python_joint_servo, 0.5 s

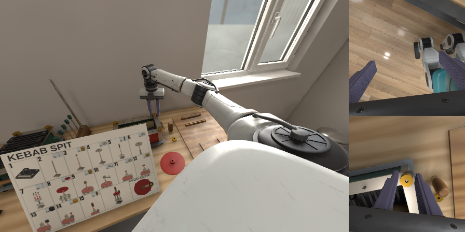R joints 76 45 -64 52 -108 97 56, 575 -452 127, 0 0 -100, -80 -60 0, 33. L joints 12 127 26 129 -38 92 -135, 248 279 365, 0 0 -100, 0 -100 0, 128. Torso joints 339. Base. Head -52 38. Camera 123 -68 561, 49 -62 -61, -79 -61 0
right.servo_j([1.332, 0.789, -1.112, 0.899, -1.882, 1.687, 0.979])
right.gripper.move(0.033)
left.servo_j([0.207, 2.222, 0.453, 2.254, -0.657, 1.603, -2.355])
left.gripper.move(0.128)
torso.move(0.339)
base.move(0.000, 0.000, 0.000)
head.move(-0.909, 0.658)

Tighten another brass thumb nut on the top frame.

right.servo_j([1.357, 0.802, -1.179, 0.906, -1.834, 1.663, -0.151])
left.servo_j([0.206, 2.224, 0.454, 2.253, -0.656, 1.602, -2.355])
